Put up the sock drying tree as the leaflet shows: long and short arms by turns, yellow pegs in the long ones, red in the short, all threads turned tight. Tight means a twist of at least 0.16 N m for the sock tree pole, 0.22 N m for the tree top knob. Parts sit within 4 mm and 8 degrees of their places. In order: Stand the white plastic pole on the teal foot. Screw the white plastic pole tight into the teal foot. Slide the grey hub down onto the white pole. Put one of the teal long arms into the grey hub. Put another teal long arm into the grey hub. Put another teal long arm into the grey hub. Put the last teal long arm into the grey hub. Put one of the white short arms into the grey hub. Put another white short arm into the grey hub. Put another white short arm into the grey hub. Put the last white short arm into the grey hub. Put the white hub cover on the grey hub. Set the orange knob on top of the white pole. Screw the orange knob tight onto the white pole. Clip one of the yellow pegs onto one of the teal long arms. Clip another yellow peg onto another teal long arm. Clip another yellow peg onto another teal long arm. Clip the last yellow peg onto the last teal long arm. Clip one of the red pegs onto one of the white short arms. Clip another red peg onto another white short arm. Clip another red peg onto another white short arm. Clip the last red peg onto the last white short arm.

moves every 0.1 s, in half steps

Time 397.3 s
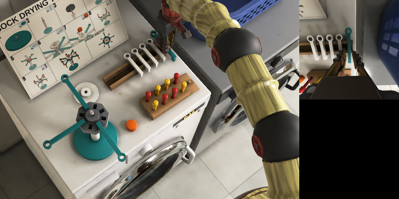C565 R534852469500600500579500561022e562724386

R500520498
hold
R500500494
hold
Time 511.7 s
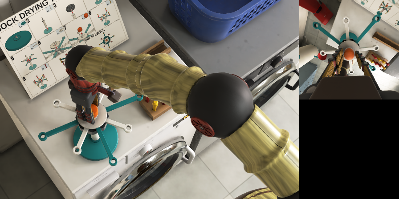C565 R473803383500600500530500596044e540672330

R504496500500422500500
R502496500500464500500
hold
hold
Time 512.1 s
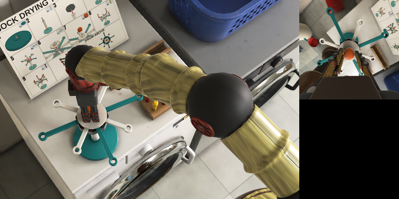C565 R473802384500600500494500600040e540672330

R504498498
hold
hold
hold
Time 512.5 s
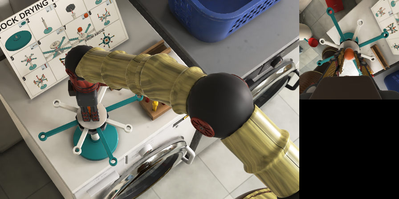C565 R473802383500600500495500600035e540672330

R504498500500500500490
hold
R504498500500530500500
R504500500500572500500
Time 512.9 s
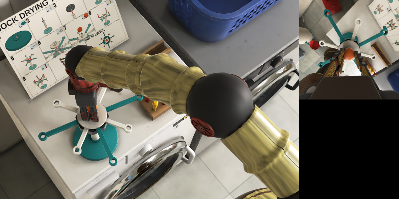C565 R473802383500600500509500600035e540672330

R504500500500598500500
R504500500500604500500
R504500500500606500500
R504500498500606500500
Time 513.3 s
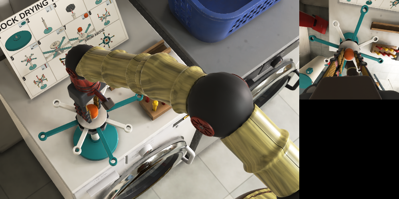C565 R473802384500600500568500573035e540672330

R504500498502606500500
R504500498502606500500
R504500500500606500500
R504500500500604498500
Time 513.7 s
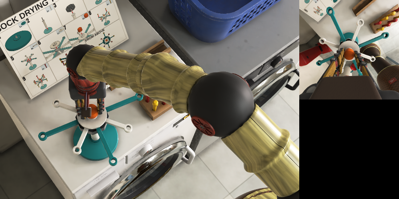C565 R473802384499600499600501497035e540672330

R502500498500576498500
hold
R504500498500508498500
hold
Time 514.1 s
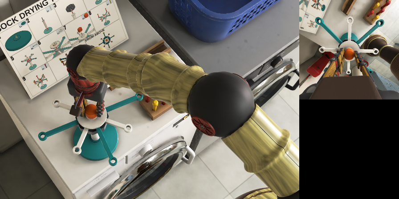C565 R473802383499600500596501473035e540672330

hold
R502500500500516498500
R502500500500532498500
R504500498500538498500
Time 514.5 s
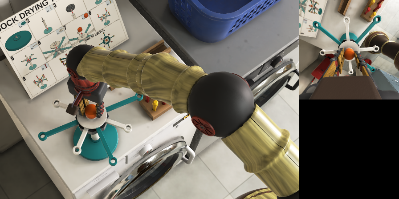C565 R473803384499600500591500460035e540672330

R504500498500538498500
R502500498500538498500
R502500500500538498500
R502500500500536498500
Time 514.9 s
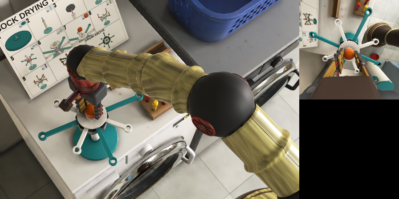C565 R473803384499600500578500437035e540671330

R502500498500536498500
R502500498500528498500
R502500500500520498500
R502500500500514498500
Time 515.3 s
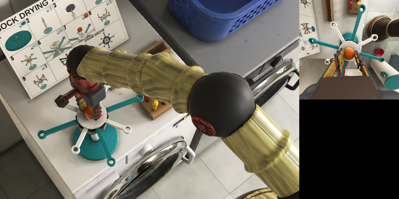C565 R473803383499600500566500425035e540671330

R502500500500514498500
R502500500500514498500
R502496500500496500500
hold
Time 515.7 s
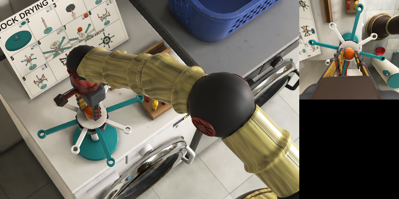C565 R473803383499600500564501423035e540671330

hold
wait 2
R502496500500510500500
R502496500500520500500
R502496500500518500500
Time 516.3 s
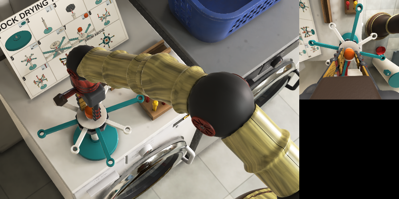C565 R473803383499600500559500419035e540671330

hold
hold
R502496500500504500511
hold
hold
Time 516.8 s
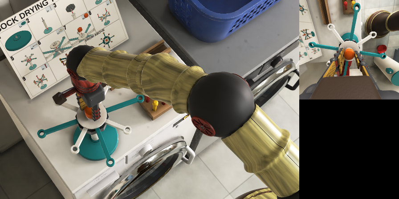C565 R473803383499600500556500417036e540671330

hold
R504498498
hold
R506494498500500500481
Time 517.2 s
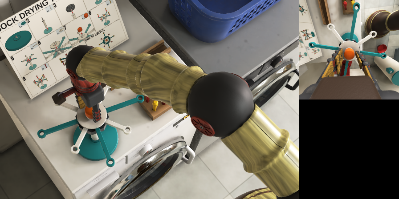C565 R473803383500600500556500417046e540671330

R504476500
R506456502500496500500
R521450510500484500500
R545460519498468500500
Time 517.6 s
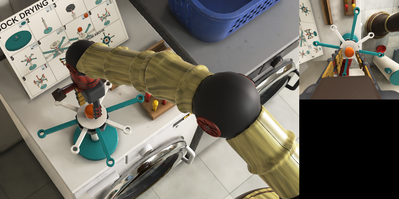C565 R474796384500600501560501420044e543668328

R574478535498446500500
R597494549498426500500
R614508554500412500500
R618516557500406500500
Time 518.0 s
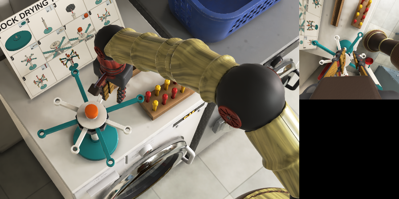C565 R492794393499600500590501457027e552664331

R618520557500404498500
R616524556500404498500
R614536554502408498500
R607550552502414500500
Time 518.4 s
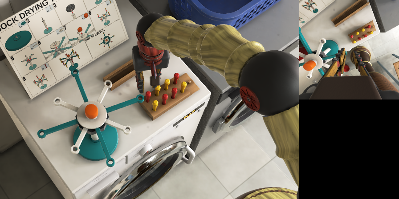C565 R516800405499600499597501524027e562665338

R587574540500428498500
R564596529500446498500
R529614512502472498500
R500614498
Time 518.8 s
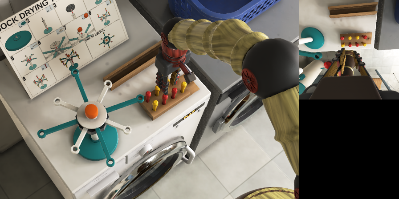C565 R530819413500600499581501559027e563674349

R475590482502498498500
R462554475
R464524477
R475510482
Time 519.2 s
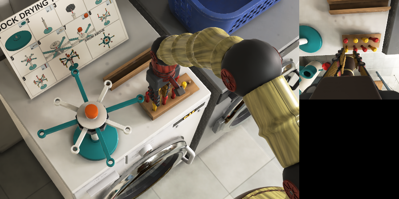C565 R524834409501600499580500560027e557683352

hold
R496498496
R500498498
hold
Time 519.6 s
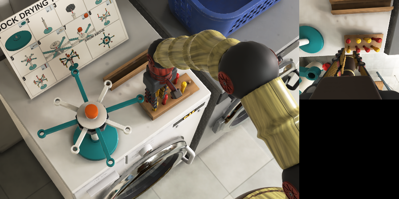C565 R523834408501600499580500560027e556683352

hold
hold
R500496496
hold
R500496496
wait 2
R500514496
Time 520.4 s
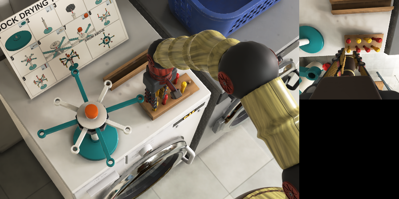C565 R522834408500600499580500560027e556683352

R498532496502500502500
R498538496
R498526498
R500510498
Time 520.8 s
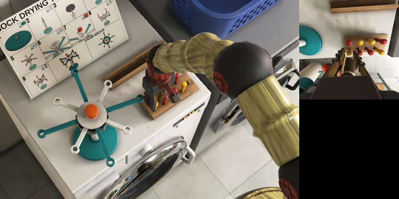C565 R522841408500600500580500560027e555687354

R502502496500502500500
hold
R500496496500500500486
hold
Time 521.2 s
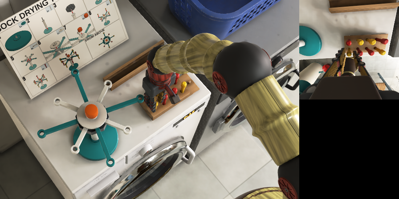C565 R522842408500600500581500559027e554688355

hold
hold
hold
hold
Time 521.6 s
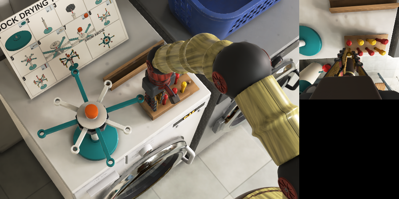C565 R522842408500600500580500559017e554688355

hold
R502496498500500500495
hold
hold
hold
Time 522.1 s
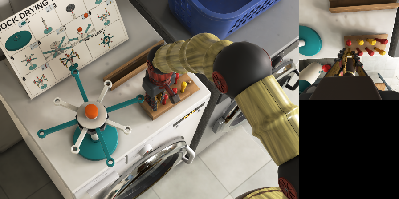C565 R522841408500600500580500559016e555688355

hold
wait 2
R500476496
R500450498
R500424498
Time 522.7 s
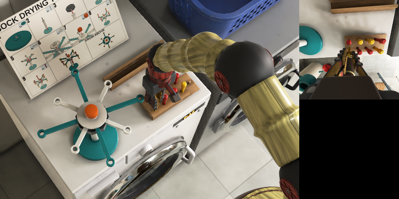C565 R522837408500600500580500559016e556685353

R500410498
R496404500
R492404503
R485408507
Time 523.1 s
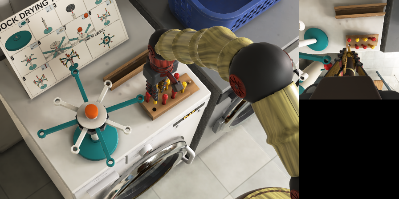C565 R522821408499600500580500559016e559674346

R477410510
R463416507
R448424500
R434432491
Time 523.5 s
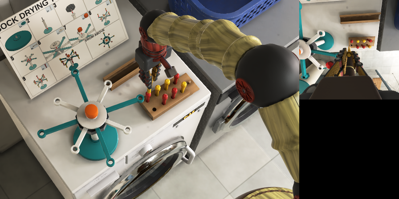C565 R514802410500600500580500559016e559667341

R429438485
R427444481
R425448479
R423450476
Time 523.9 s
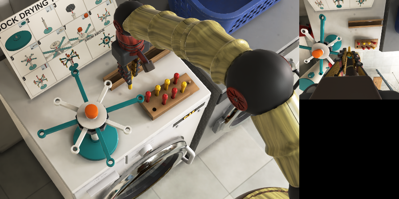C565 R499790407500600500580500559016e555665337

R424454475
R424456473
R422460470
R422464464
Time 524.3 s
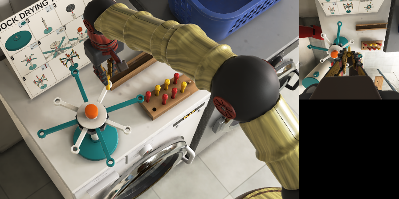C565 R482781401500600500581500559016e548665334

R423470460
R423476456
R425482453
R425488449
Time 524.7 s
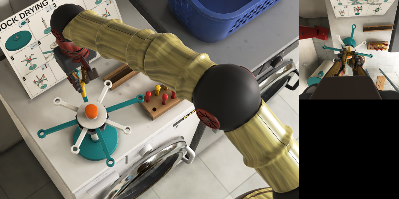C565 R465777392500600500580500559016e541667330

R428494445
R432504443
R434508441
R436514439
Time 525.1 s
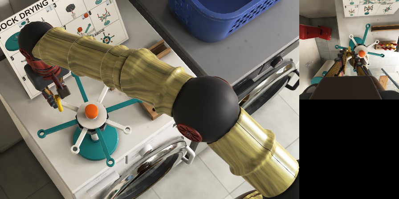C565 R450777380500600500581500559016e532670326

R440520442
R451530450
R465534463
R481530481500500502500
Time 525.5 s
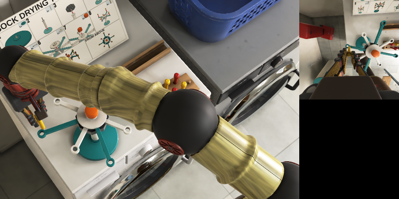C565 R438784370500600500580500559016e525675323

R494520494
R502508498
hold
hold
